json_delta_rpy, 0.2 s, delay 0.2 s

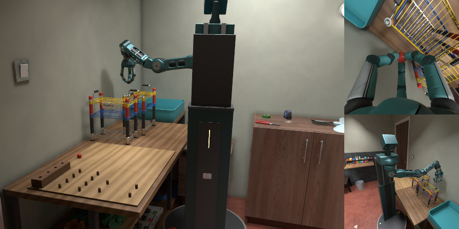R 300 562 328, 0 0 -100, -100 -8 0, 14, tips 0 -15 151, 14 8 151, -13 8 152. Base. Camera -1663 13 603, 96 12 -24, 13 -99 2

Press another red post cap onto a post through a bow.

{"arm": {"grip": 0.27}}
